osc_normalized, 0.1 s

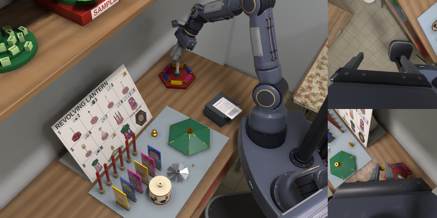R 361 -556 242, 49 11 -87, 22 -98 0, 16. L 373 427 374, 0 0 -100, 0 -100 0, 110. Base. Camera 603 616 1257, -11 -64 -76, -99 15 1

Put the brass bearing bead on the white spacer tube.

[-0.071, -0.092, 0.037, 0.000, 0.000, 0.000, 1.00, 0.000, 0.000, 0.000, 0.000, 0.000, 0.000, -1.00, 0.000, 0.000, 0.000]
